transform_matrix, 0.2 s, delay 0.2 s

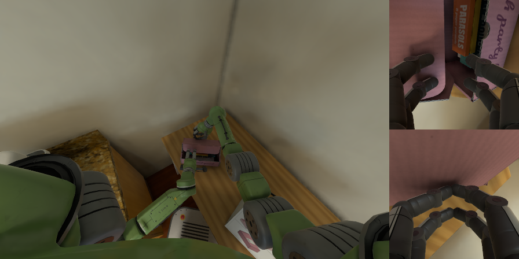R 586 74 120, -2 42 -91, -7 90 42, 0, tips 17 -8 143, 18 3 145, -18 4 144, -18 -7 144. L 435 84 121, 82 6 -57, -57 -4 -82, 40, tips 19 22 146, 18 -34 147, -18 -31 147, -18 22 147. Base. Camera 105 13 852, 59 10 -80, 16 -99 0
right matrix: -0.998 -0.066 -0.019 0.586 -0.067 0.905 0.421 0.074 -0.011 0.421 -0.907 0.120; gripper: 0.000; thumb: 0.017 -0.008 0.143; index: 0.018 0.003 0.145; middle: -0.018 0.004 0.144; ring: -0.018 -0.007 0.144
left matrix: 0.074 -0.566 0.821 0.435 -0.997 -0.039 0.063 0.084 -0.003 -0.823 -0.567 0.121; gripper: 0.040; thumb: 0.019 0.022 0.146; index: 0.018 -0.034 0.147; middle: -0.018 -0.031 0.147; ring: -0.018 0.022 0.147
base: 0.000 0.000 0.000

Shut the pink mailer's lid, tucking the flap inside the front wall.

right matrix: -0.998 -0.064 -0.027 0.579 -0.069 0.905 0.419 0.073 -0.003 0.420 -0.908 0.112; thumb: 0.018 -0.005 0.141; index: 0.018 -0.006 0.139; middle: -0.018 -0.005 0.138; ring: -0.018 0.003 0.139
left matrix: 0.073 -0.701 0.709 0.424 -0.997 -0.052 0.051 0.083 0.001 -0.711 -0.703 0.104; gripper: 0.035; thumb: 0.019 0.023 0.146; index: 0.018 -0.030 0.147; middle: -0.018 -0.023 0.147
